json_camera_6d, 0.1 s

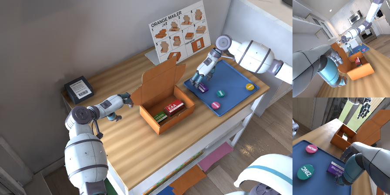R 321 -90 1509, -2 60 80, -83 44 -35, 68, tips 21 14 153, 30 102 155, 6 102 155. L -101 60 1206, 33 25 91, -62 79 1, 55, tips 21 -21 153, 30 -95 155, 6 -96 154. Base. Camera 1996, 1 -61 -79
{"right": {"position": [0.321, -0.090, 1.509], "rotation": [0.565, 0.664, -0.490, -0.825, 0.440, -0.355], "gripper": 0.068, "thumb": [0.021, 0.014, 0.153], "index": [0.030, 0.102, 0.155], "middle": [0.006, 0.102, 0.155]}, "left": {"position": [-0.101, 0.060, 1.206], "rotation": [0.714, 0.565, -0.415, -0.617, 0.787, 0.011], "gripper": 0.055, "thumb": [0.021, -0.021, 0.153], "index": [0.030, -0.095, 0.155], "middle": [0.006, -0.096, 0.154]}, "base": [0.000, 0.000, 0.000]}

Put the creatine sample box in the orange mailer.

{"right": {"position": [0.320, -0.086, 1.517], "rotation": [0.563, 0.664, -0.491, -0.826, 0.440, -0.352], "gripper": 0.064, "thumb": [0.021, 0.018, 0.153], "index": [0.030, 0.100, 0.155], "middle": [0.006, 0.099, 0.155]}, "left": {"position": [-0.101, 0.061, 1.206], "rotation": [0.714, 0.564, -0.415, -0.616, 0.788, 0.011], "gripper": 0.055, "thumb": [0.021, -0.020, 0.153], "index": [0.030, -0.096, 0.155], "middle": [0.006, -0.096, 0.155]}, "base": [0.000, 0.000, 0.000]}
